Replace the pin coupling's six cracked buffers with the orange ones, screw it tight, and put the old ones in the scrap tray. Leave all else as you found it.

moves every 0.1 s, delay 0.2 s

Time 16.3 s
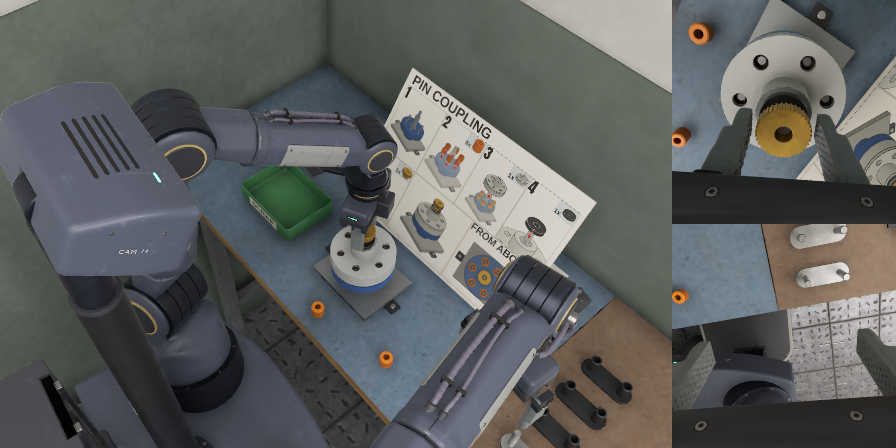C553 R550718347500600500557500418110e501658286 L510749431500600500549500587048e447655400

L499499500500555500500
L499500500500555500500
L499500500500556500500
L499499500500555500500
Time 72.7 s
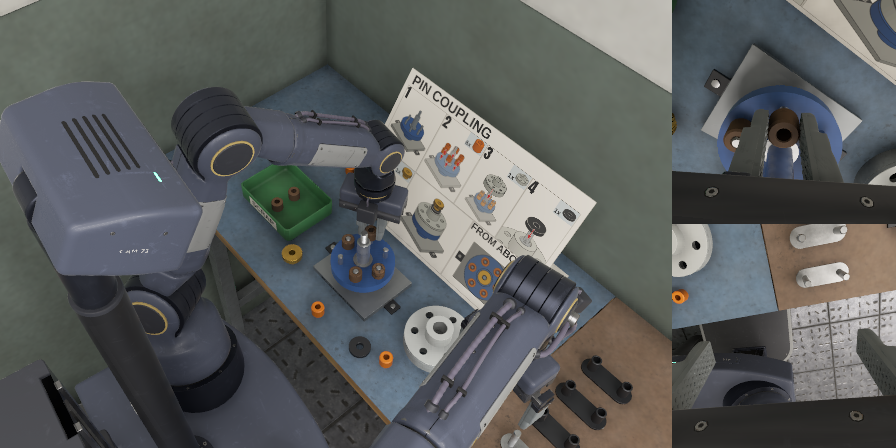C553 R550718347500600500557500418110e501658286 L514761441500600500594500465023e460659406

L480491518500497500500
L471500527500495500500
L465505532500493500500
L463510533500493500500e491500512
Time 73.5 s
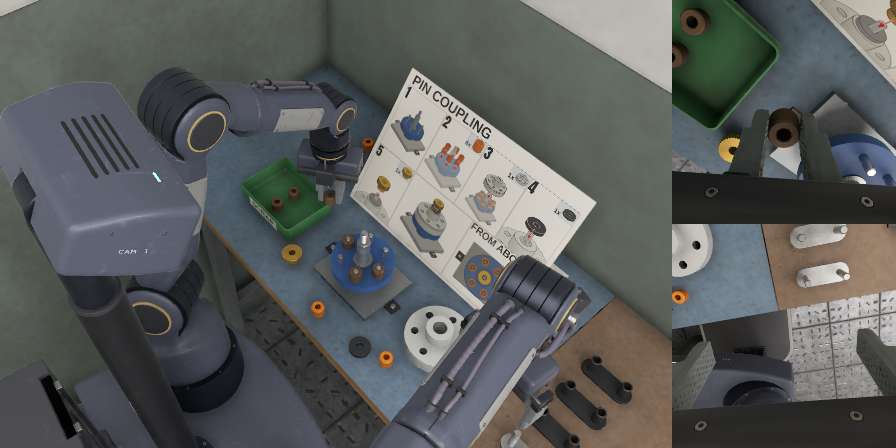C553 R550718347500600500557500418110e501658286 L493760461500600500598500478023e449657413

L481536517500494500500
L489532510500495500500
L494525505501496500500
L497517501
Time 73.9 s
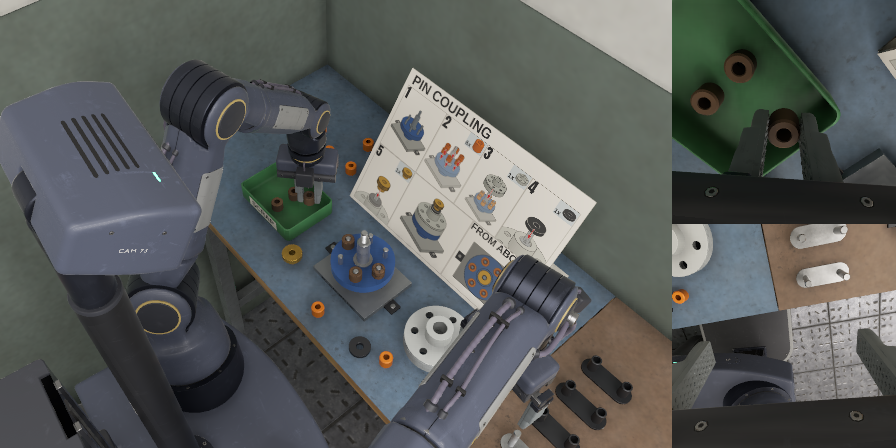C553 R550718347500600500557500418110e501658286 L484774470500600500599500488023e454661421

L499510500
L499505500
hold
hold
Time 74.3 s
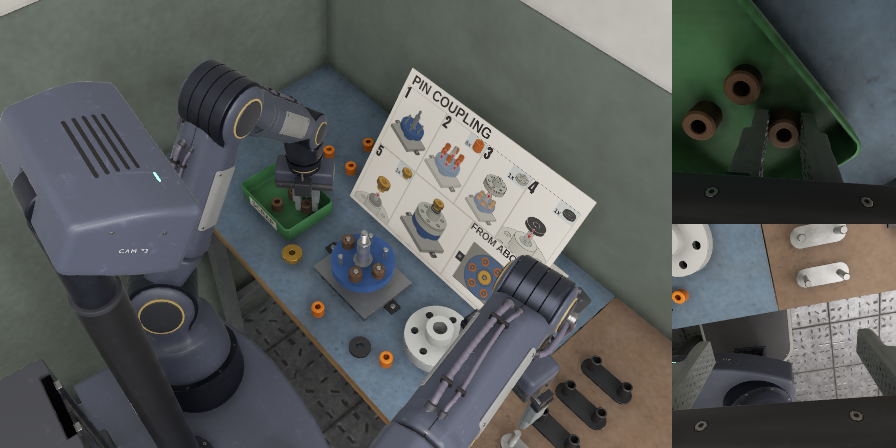C553 R550718347500600500557500418110e501658286 L483781471500600500600500491023e459664425

L500500499500500500511
hold
hold
hold
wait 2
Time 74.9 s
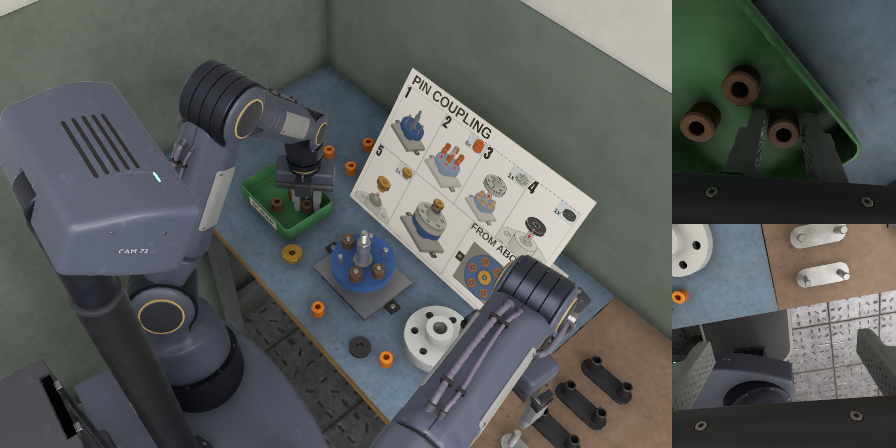C553 R550718347500600500557500418110e501658286 L483781471500600500600500491034e459664425

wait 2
L499486500
L499474497
L500466486500502499500
L502465474500503500500
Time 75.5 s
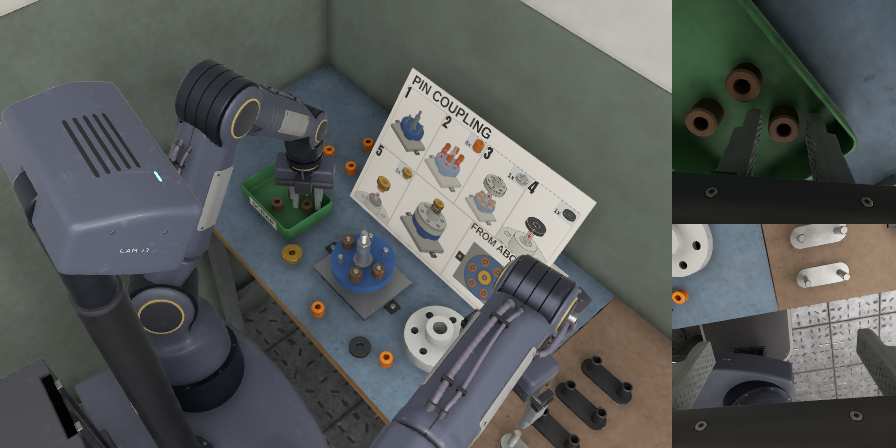C553 R550718347500600500557500418110e501658286 L483778471500600500600500491034e458663424

L504469461500504500500
L506474453500506500500
L509476449500507500500
L513477450499507501500
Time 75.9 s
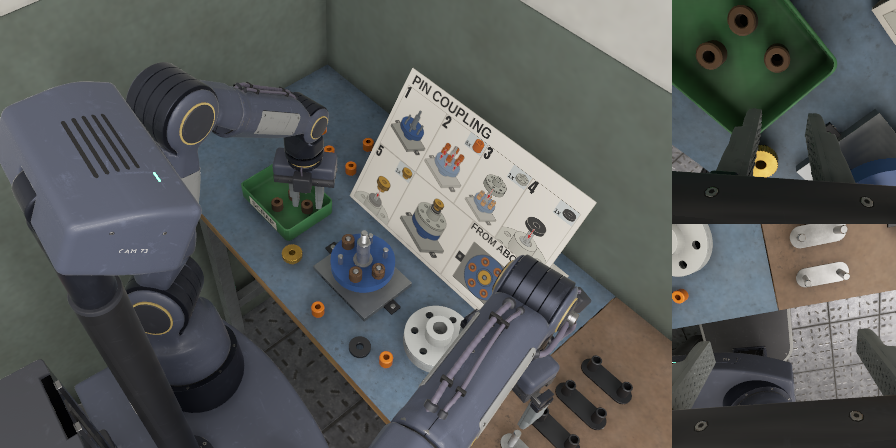C553 R550718347500600500557500418110e501658286 L485763456501600501599499484034e441655412

L519478453499506501500e485497486
L525478456500506500500e495498485
L531480458500506500500
L533486461499506500500
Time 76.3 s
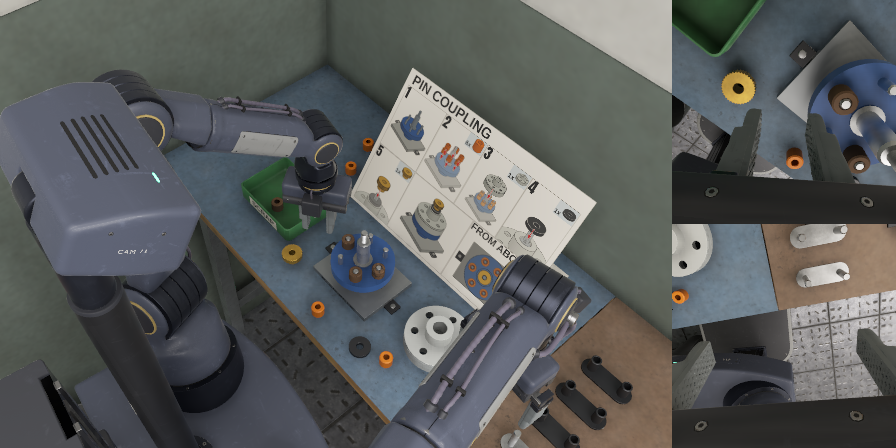C553 R550718347500600500557500418110e501658286 L491754438500600500597500476034e433654408

L528504469499506500500
L522520477499505499500
L512531488
L504534495500501500500
